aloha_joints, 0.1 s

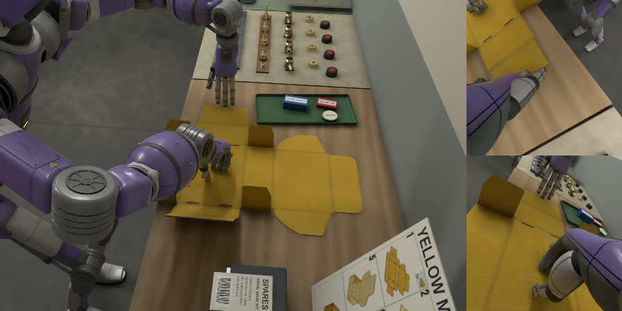R joints 117 35 -107 103 84 -36 -1, 492 -3 17, 0 -1 -100, 34 94 -1, 27, tips 15 25 125, 21 67 125, 4 68 125, -12 69 122. L joints 101 64 -73 93 81 -89 -60, 485 380 56, -1 60 -80, -2 80 60, 29, tips 55 -104 75, 27 -143 96, 4 -152 104, -18 -145 97. Torso joints 367. Base. Camera 604 -723 813, -5 70 -71, 100 9 1
[1.763, 1.109, -1.276, 1.629, 1.418, -1.554, -1.048, 0.30, 0.055, -0.104, 0.075, 0.027, -0.143, 0.096, 0.004, -0.152, 0.104, -0.018, -0.145, 0.097, 2.048, 0.612, -1.865, 1.791, 1.459, -0.628, -0.023, 0.28, 0.015, 0.025, 0.125, 0.021, 0.067, 0.125, 0.004, 0.068, 0.125, -0.012, 0.069, 0.122, 0.367, 0.000, 0.000, 0.000]

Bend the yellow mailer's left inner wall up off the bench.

[1.764, 1.091, -1.280, 1.624, 1.413, -1.561, -1.037, 0.31, 0.055, -0.104, 0.075, 0.027, -0.144, 0.097, 0.004, -0.153, 0.102, -0.018, -0.144, 0.098, 2.027, 0.610, -1.874, 1.776, 1.451, -0.612, -0.034, 0.32, 0.015, 0.025, 0.125, 0.021, 0.072, 0.126, 0.004, 0.069, 0.125, -0.012, 0.069, 0.122, 0.367, 0.000, 0.000, 0.000]
